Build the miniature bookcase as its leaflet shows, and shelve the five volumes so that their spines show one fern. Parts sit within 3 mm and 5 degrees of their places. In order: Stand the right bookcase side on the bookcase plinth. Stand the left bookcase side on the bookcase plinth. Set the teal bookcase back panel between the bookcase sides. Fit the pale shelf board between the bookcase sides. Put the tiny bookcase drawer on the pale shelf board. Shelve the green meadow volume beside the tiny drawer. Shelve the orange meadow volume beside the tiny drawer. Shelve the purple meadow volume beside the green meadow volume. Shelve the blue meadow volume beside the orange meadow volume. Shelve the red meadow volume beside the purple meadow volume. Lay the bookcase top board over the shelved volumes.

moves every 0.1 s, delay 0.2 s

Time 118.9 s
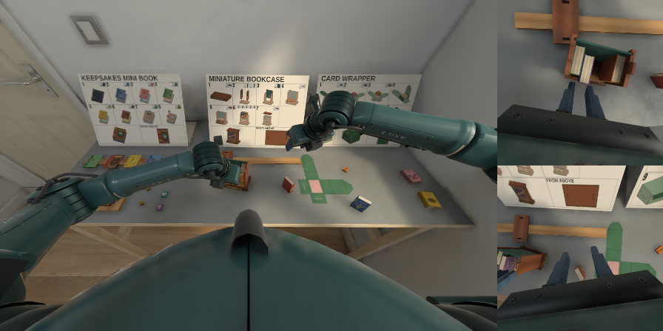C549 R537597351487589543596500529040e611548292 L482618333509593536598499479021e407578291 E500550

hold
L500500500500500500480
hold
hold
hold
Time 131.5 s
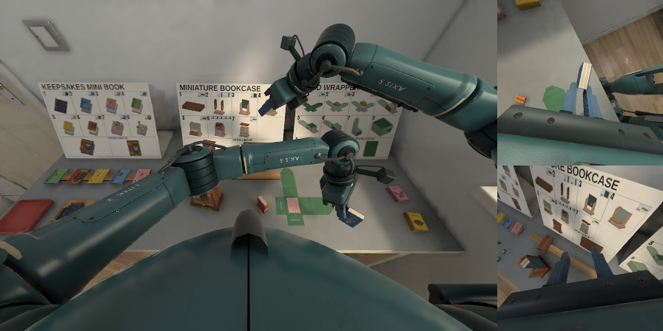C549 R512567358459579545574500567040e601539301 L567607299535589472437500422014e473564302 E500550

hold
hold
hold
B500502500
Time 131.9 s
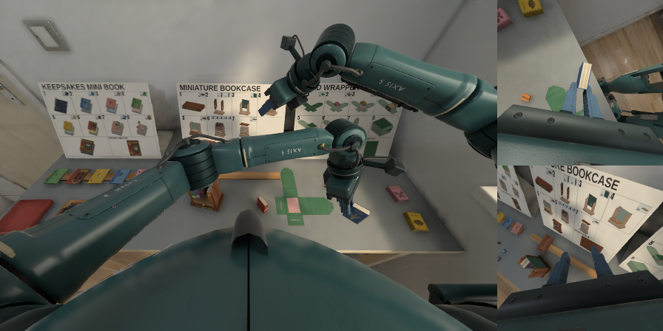C550 R512568358459579545574500567040e601539301 L567602299535589471437500422014e474562303 E500550

B500506500
L500500500500500499500 B500513500
B500520500
B500526500
B500530500
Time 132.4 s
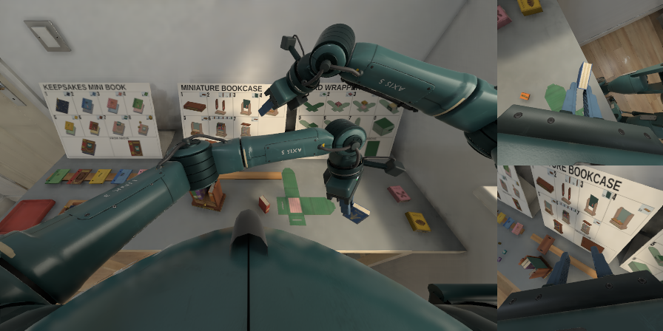C550 R512568358459579545574500568040e601539301 L567602299535589471437500422014e473562303 E500550

B500533500
B500535500
B500536500
B500535500
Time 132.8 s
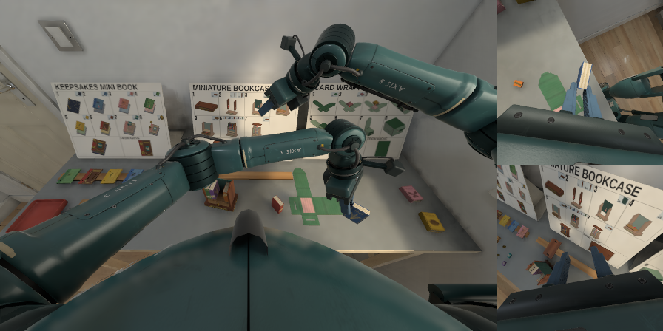C550 R512568358459579545574500567040e601539301 L567602299535589471437500422014e473562303 E500550

B500532500
B500528500
B500523500
B500518500
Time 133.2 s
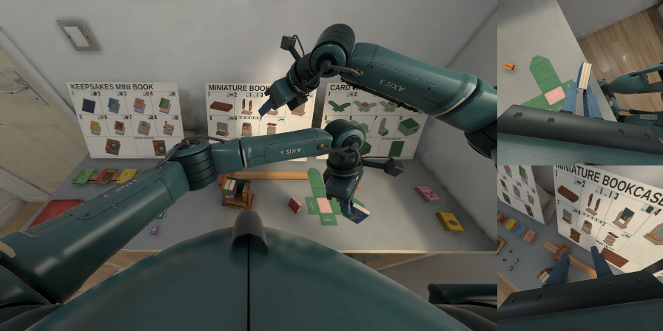C550 R512567358459579545574500567040e602539301 L567602299535589471437500422014e474562303 E500550

B500511500
hold
hold
L500500500 B500500500
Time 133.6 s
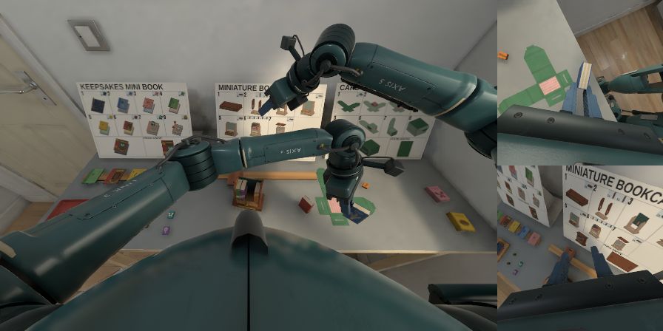C550 R512567358459579545574500567040e602538301 L567602299535589471437500422014e474562303 E500550

L496499500500497501500
L490498500500494502500
L483497501501489504500
L477497501501485506500
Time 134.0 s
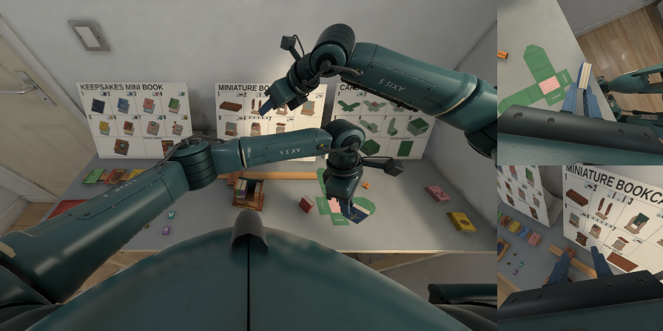C550 R512567358459579545574500567040e601538301 L566602299535589472438500421014e473562303 E500550

L474497501501483507500
L473498501501483507500
L474499501501482506500
L475499500501482505500
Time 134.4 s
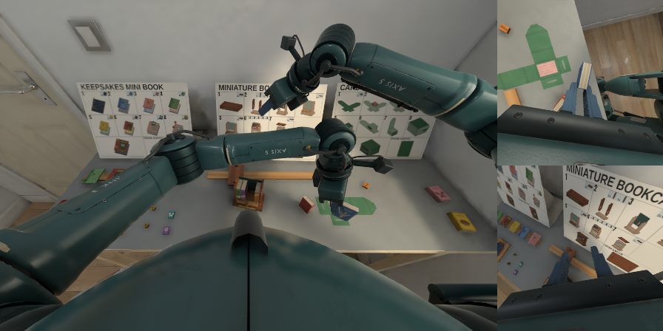C550 R512567358459579545574500567040e602539301 L558601299533592480455497411014e465561306 E500550

L474500500501482505500
L474501501502482504500
L475502501502481504500
L475503500502481503500
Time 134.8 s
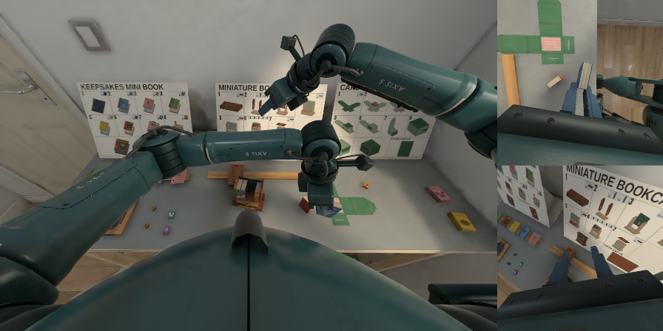C550 R512568358459579545574500567040e602539301 L547601299530595490480496402014e456561308 E500550

L475504500501482503500
L476505500501482502500
L476506500502481502500
L476506500503481502500
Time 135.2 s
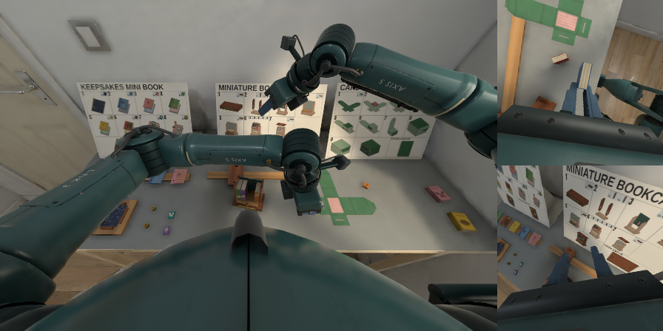C549 R512567358459579545574500567040e601539301 L536602300527596501507499400014e448561309 E500550

L476507500503481501500
L477507500503482501500
L477508500502482500500
R501501499 L477508500503481500500
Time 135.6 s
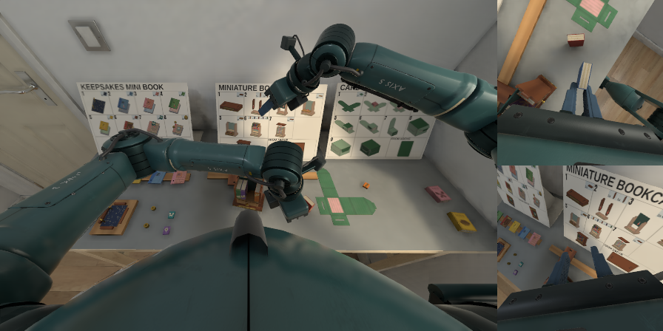C549 R512567358459579545574500567040e601539301 L526604300523597511533503406014e440563309 E500550

R506505496499502500500 L478508500503481500500
R513511491498505499500 L479507500503482499500
R524519483497508498500 L481506501503482498500
R532526476496511498500 L483505501503481498500
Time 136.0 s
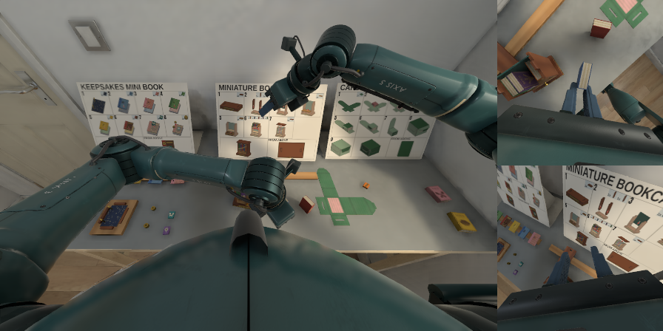C550 R513568358459579545574500567040e602539300 L517608300519596521558506419014e434566307 E500550

R537530473495512498500 L484505501503482498500
R538531473495512497500 L485505501503482497500
R537531473495513497500 L486504501504482496500
R537531472495513497500 L488503501504482495500e493505496
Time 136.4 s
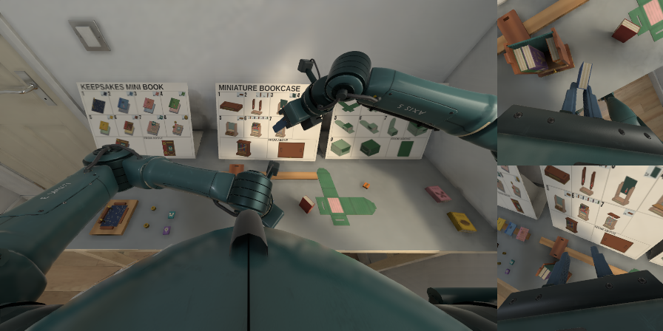C549 R525578349468583546583501555040e611542292 L509610300515594529577507437014e429569305 E500550

R538531472495513497500 L489503502504482495500e493497500
R536529474495512497500 L489503503503483495500e494492502
R528523479496509498500 L489506505503483495500e495491503
R519515486497506499500 L490508507503485496500e496492503
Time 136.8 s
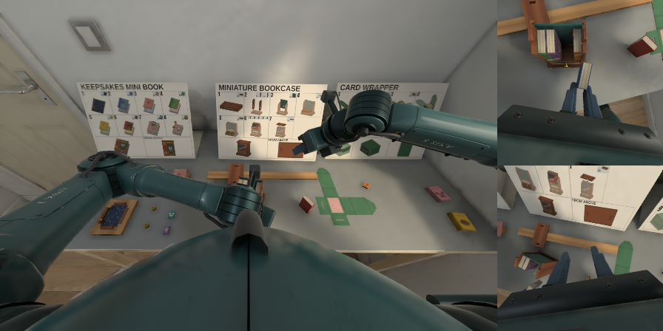C549 R541591338480587546592501539040e621545281 L504612301513592538591504460014e426571303 E500550

R510508493498503499500 L495508508502491498500e498492503
L499507507e499493503
L501505505e500495502
L500502501500500500500
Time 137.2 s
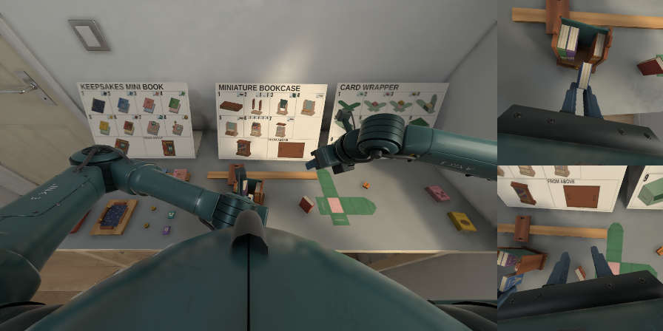C549 R550597331486589544595501530040e625546274 L500614304509589544598500479014e424568304 E500550

hold
L500500500
hold
hold
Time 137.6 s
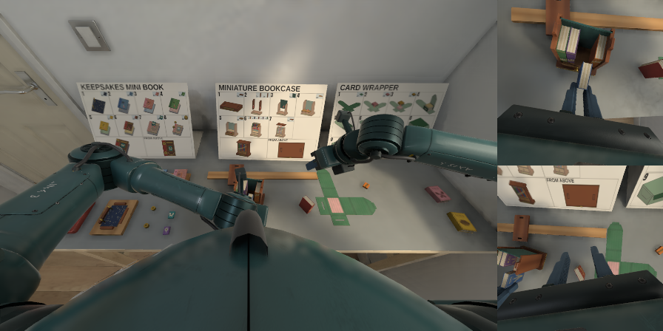C549 R550598331486589543595500530040e625546274 L500616305509589544598500479014e424567305 E500550

L501500501500500499500
L501501503
L501501507
L502500510
